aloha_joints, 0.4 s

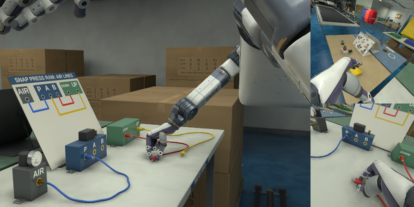R joints 59 70 -104 104 25 -14 84, 472 -286 15, -3 38 -92, 100 5 -1, 4, tips 16 32 124, 17 57 126, 7 44 71, -10 40 63, -21 39 57. L joints -37 55 91 141 71 -99 97, 319 492 445, 69 -26 -68, -27 -96 9, 96, tips 15 12 123, 21 -106 124, 4 -106 125, -13 -107 122, -28 -104 102. Torso joints 814. Base. Camera 59 804 387, 35 -93 -14, -94 -35 0
[-0.643, 0.964, 1.589, 2.464, 1.236, -1.733, 1.685, 1.00, 0.015, 0.012, 0.123, 0.021, -0.106, 0.124, 0.004, -0.106, 0.125, -0.013, -0.107, 0.122, -0.028, -0.104, 0.102, 1.030, 1.225, -1.811, 1.815, 0.440, -0.249, 1.473, 0.04, 0.016, 0.032, 0.124, 0.017, 0.057, 0.126, 0.007, 0.044, 0.071, -0.010, 0.040, 0.063, -0.021, 0.039, 0.057, 0.814, 0.000, 0.000, 0.000]

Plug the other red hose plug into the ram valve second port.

[-0.642, 0.961, 1.591, 2.465, 1.237, -1.733, 1.682, 1.00, 0.015, 0.012, 0.123, 0.021, -0.106, 0.124, 0.004, -0.106, 0.125, -0.013, -0.107, 0.122, -0.028, -0.104, 0.102, 1.025, 1.261, -1.772, 1.904, 0.356, -0.365, 1.621, 0.00, 0.017, 0.045, 0.120, 0.018, 0.044, 0.121, 0.007, 0.044, 0.066, -0.010, 0.040, 0.059, -0.021, 0.039, 0.053, 0.815, 0.000, 0.000, 0.000]
